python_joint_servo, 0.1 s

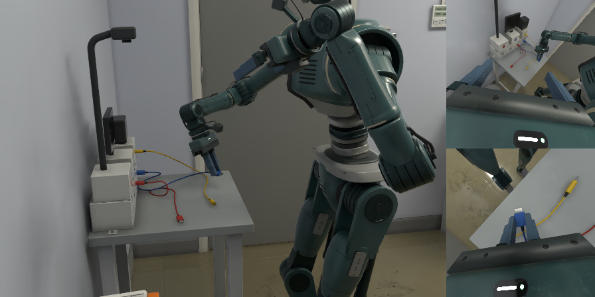R joints 38 46 -57 103 78 -92 -99, 350 -188 60, -32 22 -92, 56 83 1, 20. L joints 10 57 44 131 -63 93 -10, 316 280 447, 45 -74 -50, -84 -54 3, 110. Torso joints 485. Base. Camera 554 1237 576, -15 -94 -29, -99 17 -2
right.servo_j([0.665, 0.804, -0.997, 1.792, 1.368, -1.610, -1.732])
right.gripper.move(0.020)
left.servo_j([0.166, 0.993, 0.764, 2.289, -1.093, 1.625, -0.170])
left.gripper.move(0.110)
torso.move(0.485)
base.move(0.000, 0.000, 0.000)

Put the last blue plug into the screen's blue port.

right.servo_j([0.653, 0.816, -0.952, 1.804, 1.387, -1.575, -1.590])
right.gripper.move(0.000)
